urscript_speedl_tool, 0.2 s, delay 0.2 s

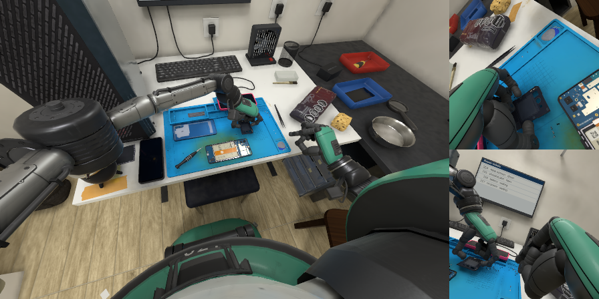R 233 373 283, -51 57 64, -8 -77 63, 0, tips 21 44 81, 18 47 124, 6 44 74, -10 40 66, -22 39 59. L 102 464 382, -1 100 0, -98 -1 -19, 26, tips 16 -19 107, 16 -75 108, 6 -44 68, -10 -40 61, -21 -40 55. Camera 475, 4 86 51, 100 -4 0

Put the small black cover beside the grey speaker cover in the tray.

speedl(in_tool([0.000, 0.000, 0.000, 0.00, 0.00, 0.00]), a=5) # right
rq_move(255) # right
set_thumb([0.000, 0.000, 0.000]) # right
set_index([0.000, 0.000, 0.000]) # right
set_middle([0.000, 0.000, 0.000]) # right
set_ring([0.000, 0.000, 0.000]) # right
set_little([0.000, 0.000, 0.000]) # right
speedl(in_tool([0.004, 0.001, -0.006, 0.00, 0.00, 0.00]), a=5) # left
rq_move(227) # left
set_thumb([0.000, 0.000, 0.000]) # left
set_index([0.000, 0.000, 0.000]) # left
set_middle([0.000, 0.000, -0.009]) # left
set_ring([0.000, -0.005, -0.006]) # left
set_little([-0.002, -0.004, -0.005]) # left
